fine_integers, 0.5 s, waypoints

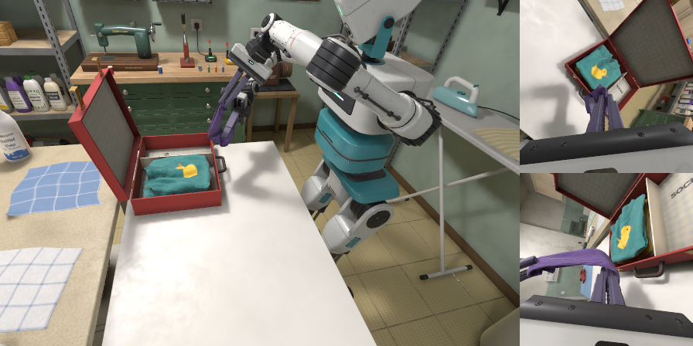R 486 -97 162, 51 79 -35, -9 -35 -93, 4. L 488 -82 302, 54 -7 -84, 72 -48 50, 7. Base. Camera 618 729 681, -24 -74 -63, -96 26 7
48594,-9705,16231,-18997,4505,-4608,382,48840,-8208,30206,23557,13679,6347,717,0,0,0

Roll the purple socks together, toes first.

48615,-9722,16236,-16407,9964,-509,0,48854,-8697,29196,23573,13602,6007,779,-4,3,0
